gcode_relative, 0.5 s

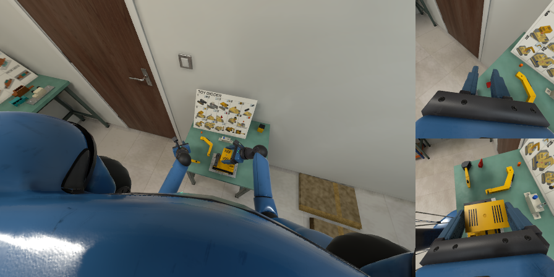R 451 -1 132, 5 70 -71, 100 -6 1, 87. L 442 299 138, 63 44 -64, 57 -82 0, 30. Base. Camera 94 19 933, 48 13 -87, 27 -96 0

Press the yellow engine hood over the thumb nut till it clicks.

T1 G91 G1 X-18.2 Y7.9 Z-23.6 A0.0 B-0.1 C1.6 S76.8
